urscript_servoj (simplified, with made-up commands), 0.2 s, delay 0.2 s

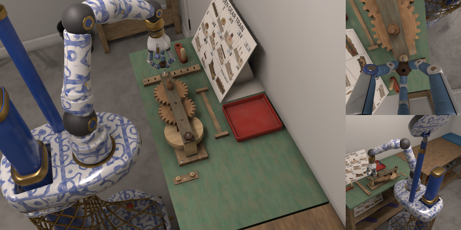R joints -48 19 -11 106 3 56 -99, 396 266 1010, 1 -1 -100, -71 71 -1, 24, tips 0 -20 145, 17 10 145, -17 10 145. Torso joints 544. Base. Camera 268 -951 2092, 7 66 -75, 96 -25 -13
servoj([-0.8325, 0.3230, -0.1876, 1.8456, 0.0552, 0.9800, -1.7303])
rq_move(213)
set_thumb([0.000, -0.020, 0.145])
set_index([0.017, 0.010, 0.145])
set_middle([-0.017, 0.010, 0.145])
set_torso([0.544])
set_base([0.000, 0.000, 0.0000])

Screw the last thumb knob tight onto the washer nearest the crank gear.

servoj([-0.8249, 0.3455, -0.1801, 1.8691, 0.0627, 0.9312, -1.7368])
rq_move(239)
set_thumb([0.000, 0.003, 0.132])
set_index([-0.012, -0.007, 0.124])
set_middle([0.012, -0.007, 0.124])
set_base([0.000, 0.000, 0.0001])
